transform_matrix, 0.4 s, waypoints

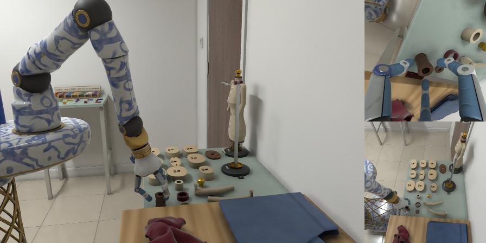R 367 -265 52, 29 -12 -95, 88 -36 31, 56, tips 0 -36 147, 31 18 147, -31 18 146. Base. Camera -12 -1065 533, 49 83 -26, 86 -51 -2
matrix: 0.381 0.878 0.291 0.367 0.925 -0.362 -0.118 -0.265 0.002 0.314 -0.949 0.052; gripper: 0.056; thumb: 0.000 -0.036 0.147; index: 0.031 0.018 0.147; middle: -0.031 0.018 0.146
base: 0.000 0.000 0.000

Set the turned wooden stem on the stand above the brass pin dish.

matrix: 0.380 0.878 0.291 0.368 0.925 -0.362 -0.118 -0.266 0.002 0.314 -0.949 0.040; gripper: 0.055; thumb: 0.000 -0.035 0.147; index: 0.031 0.018 0.146
